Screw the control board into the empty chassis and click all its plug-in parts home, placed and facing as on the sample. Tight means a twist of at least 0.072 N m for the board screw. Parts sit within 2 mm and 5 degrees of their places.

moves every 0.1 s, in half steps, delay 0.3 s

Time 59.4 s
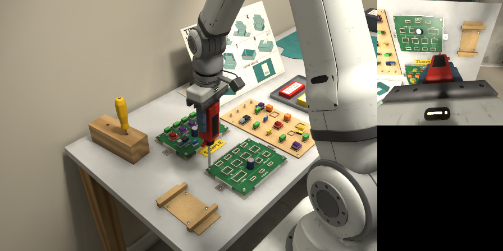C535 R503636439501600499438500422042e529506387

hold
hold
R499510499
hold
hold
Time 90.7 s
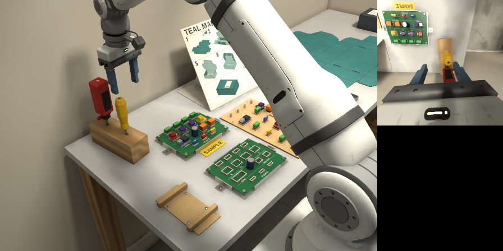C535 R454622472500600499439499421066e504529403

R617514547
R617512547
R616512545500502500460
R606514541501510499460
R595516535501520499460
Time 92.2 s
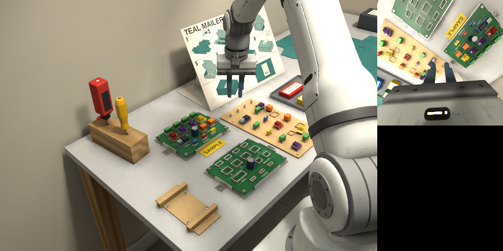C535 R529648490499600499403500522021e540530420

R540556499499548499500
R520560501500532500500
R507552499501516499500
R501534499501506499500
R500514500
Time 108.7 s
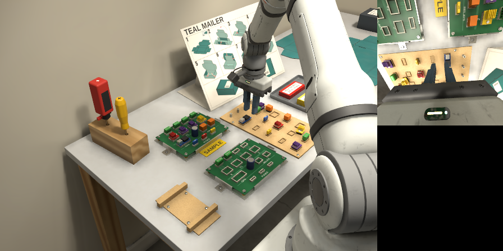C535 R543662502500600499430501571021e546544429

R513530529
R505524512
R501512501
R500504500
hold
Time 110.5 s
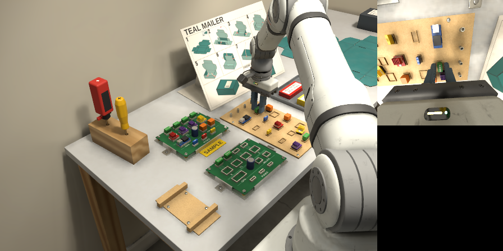C535 R548674512500600499430500571021e549561437

hold
hold
hold
hold
hold
hold
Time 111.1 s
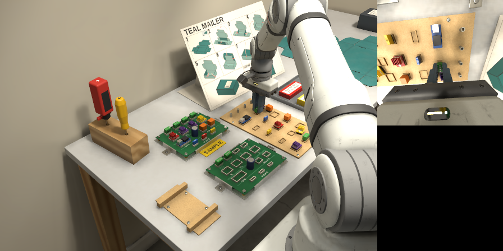C535 R548674512500600499430500571011e549561437

R501490499
R500478497
R497458494
R492446486
R484448465
R475460444
R465478421
R457490404
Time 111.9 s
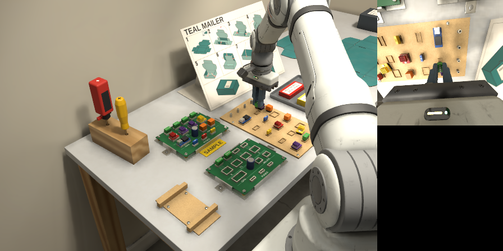C535 R546664508500600499430500571011e549551433

R452498392
R450498388
R449500386
R450500391
R458502405
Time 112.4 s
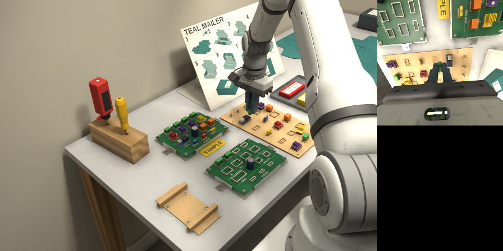C535 R535661482500600500430500571011e542533422

R466508422
R478522447
R486536467
R494534484
R497526494
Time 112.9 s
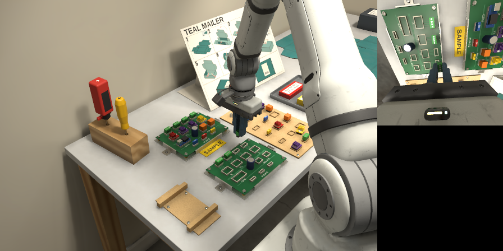C535 R524663459500600500430500571011e535525414

R500512500
hold
hold
hold
hold
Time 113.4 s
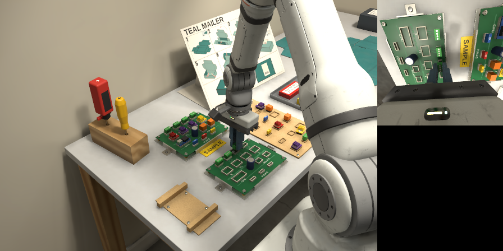C535 R524669457500600499430501571011e534528416

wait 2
R499506501
R500512503
R501514501
R500516500
R500520500
R500524500
hold
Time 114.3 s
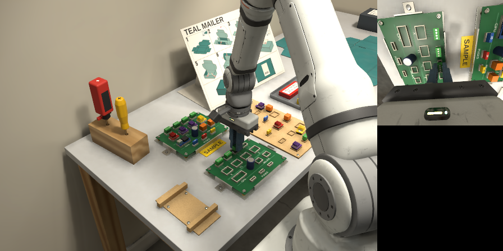C535 R524671457500600499430501571011e533529418

hold
R500506500
R500498500
R500496500
hold
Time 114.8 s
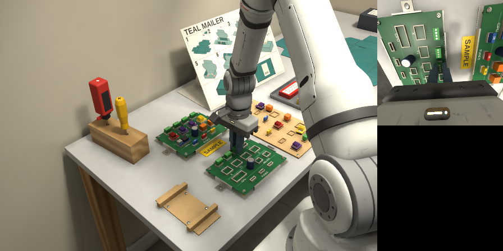C535 R524672457500600499430500571011e533530418

hold
R500500500
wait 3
R500500500500500500510
R500500500500500500507
hold
hold
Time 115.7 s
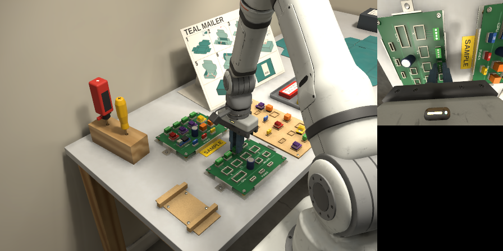C535 R524672457500600499430501571011e533530418

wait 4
R500486500
R500474500
R507460502
R520456504500498500503
R543466512
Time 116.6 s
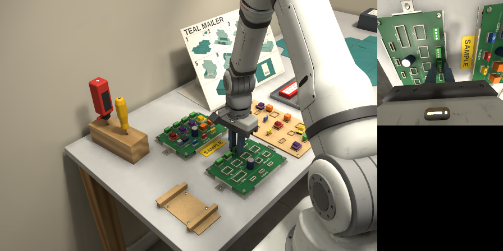C535 R524669457500600499430501571018e533528417

R569482518
R595494526500498500500
R615498530
R626500530500496500500
R628500532
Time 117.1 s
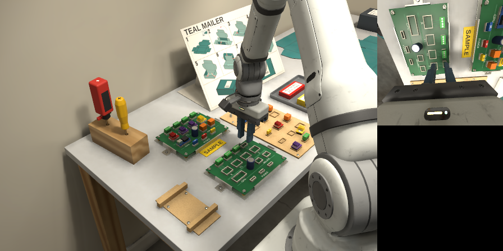C535 R535662460500600499429500571021e543524415

R621500530
R608504528500498497500
R583516522
R559528514500498500500
R532530508
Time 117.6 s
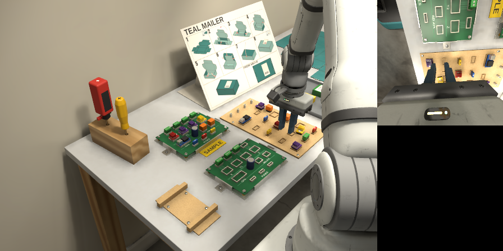C535 R567662468499600499428500569021e563528418

R514524503
R501514501
hold
hold
hold
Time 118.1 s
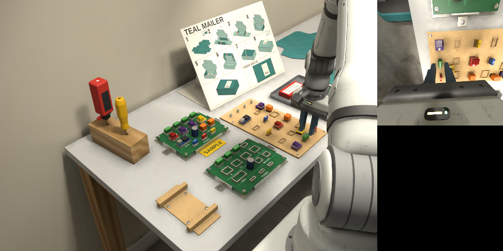C535 R578669471499600499427500568021e568533421

hold
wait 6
R500512500500506500500
R500524500500510500500
R499526501500508500500
R500518500
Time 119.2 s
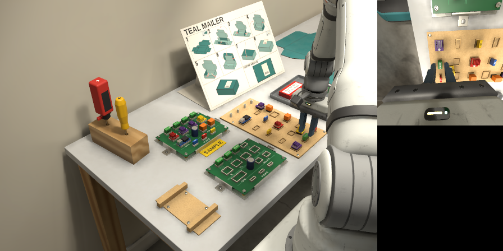C535 R578669471499600499427500568021e568534422

R499510499
hold
hold
R500498500500500500479
hold
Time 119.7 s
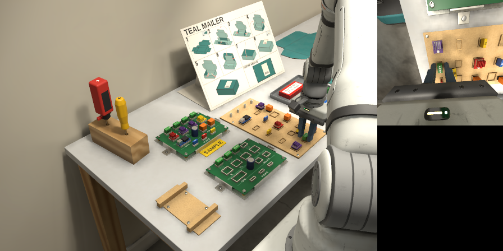C535 R578674471499600499430500572021e568537424

hold
hold
hold
R500500500
hold
hold
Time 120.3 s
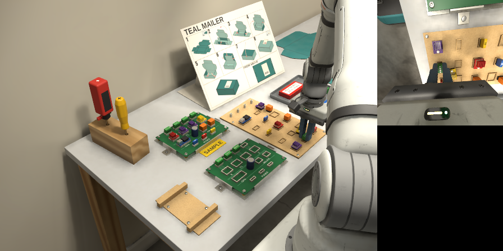C535 R578674471499600499430500572011e568537424

R500490500
R499478499
R493458498
R482446498
R459448494
R435462489
R407480485
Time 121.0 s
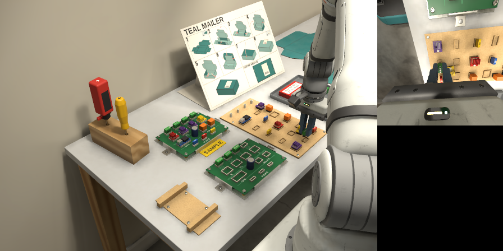C535 R576666471499600500430500572011e566531420

R387492482
R378498480500498500500
R379500478
R392504480
R410508485
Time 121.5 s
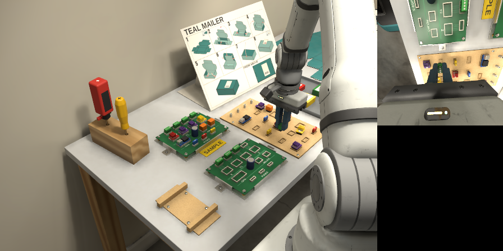C535 R551661467500600499430501571011e551525416

R438522489
R462536494
R482536498
R494526500
R500512500
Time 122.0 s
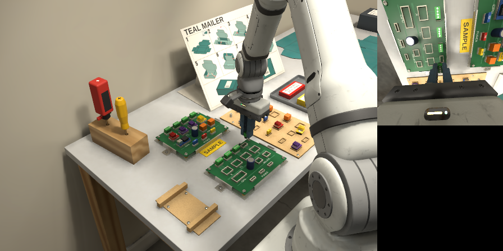C535 R530666463500600499430501571011e538527417

hold
R500500500
hold
hold
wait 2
R501504499
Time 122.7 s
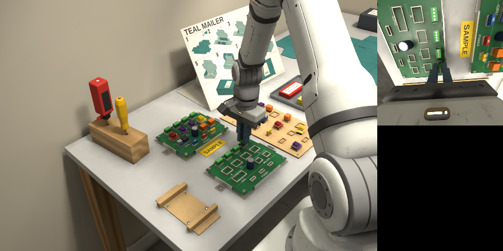C535 R529669463500600499430500571011e538530419

R504510499
R503514500
R501516499
R501520499
R501526499
R501524499
R501516499
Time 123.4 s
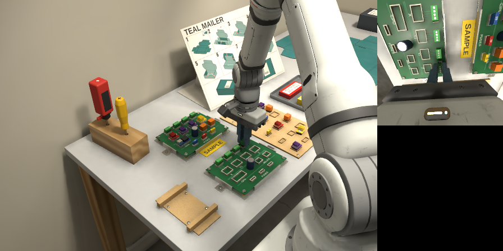C535 R530671463500600500430500571011e538531420

R501508499
R501500499
R501498499
hold
hold
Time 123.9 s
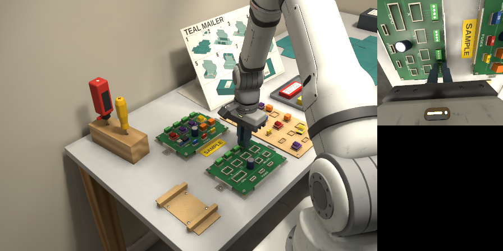C535 R530672463500600499430500571011e538532420

R501496499
hold
hold
R500500500
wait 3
R500500500500500500510
